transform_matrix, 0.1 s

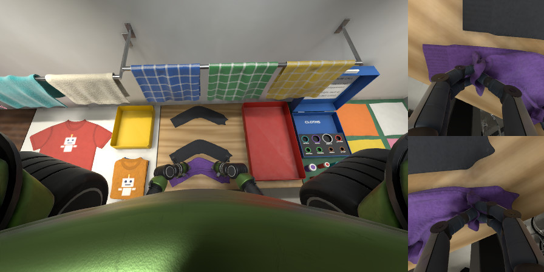R 238 -91 33, 0 0 -100, -42 -91 0, 0, tips 0 -5 141, 12 7 143, -12 7 144. L 233 124 32, 0 1 -100, 50 -86 -1, 0, tips 0 7 143, 12 -8 145, -12 -8 145. Base. Head 0 69. Camera 86 0 1016, 36 0 -93, 0 -100 0
right matrix: 0.906 -0.422 0.000 0.238 -0.422 -0.906 -0.002 -0.091 0.001 0.002 -1.000 0.033; gripper: 0.000; thumb: 0.000 -0.005 0.141; index: 0.012 0.007 0.143; middle: -0.012 0.007 0.144
left matrix: 0.863 0.505 -0.003 0.233 0.505 -0.863 0.007 0.124 0.001 -0.007 -1.000 0.032; gripper: 0.000; thumb: 0.000 0.007 0.143; index: 0.012 -0.008 0.145; middle: -0.012 -0.008 0.145
base: 0.000 0.000 0.000
head: 0.001 1.199

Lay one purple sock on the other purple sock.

right matrix: 0.906 -0.422 -0.002 0.235 -0.422 -0.906 -0.002 -0.095 -0.001 0.003 -1.000 0.027; thumb: 0.000 0.014 0.129; index: 0.012 -0.009 0.136; middle: -0.012 -0.007 0.137
left matrix: 0.863 0.505 -0.004 0.229 0.505 -0.863 0.006 0.128 -0.001 -0.007 -1.000 0.025; thumb: 0.000 -0.004 0.138; index: 0.012 0.001 0.142; middle: -0.012 0.001 0.141
head: 0.002 1.197
